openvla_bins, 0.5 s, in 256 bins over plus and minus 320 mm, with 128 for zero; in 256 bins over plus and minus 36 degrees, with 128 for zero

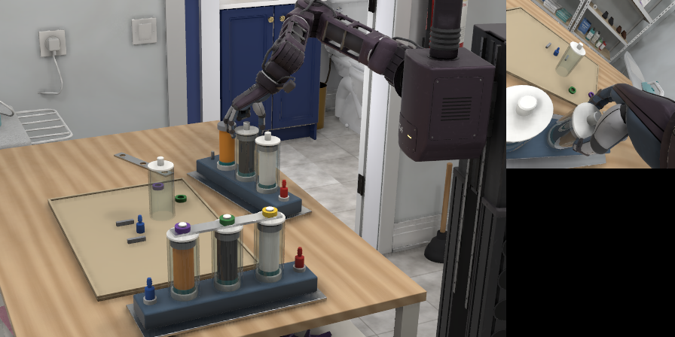R -16 -86 2004, -1 93 38, -99 4 -12, 51, tips 11 7 104, 21 71 105, 5 71 105, -8 34 48, -18 34 43. Base. Camera 847, 1 -92 -38

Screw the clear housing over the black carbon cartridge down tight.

128 120 123 128 127 128 216 127 122 128 128 133 128 128 133 128 128 128 129 128 128 129 128 128 128
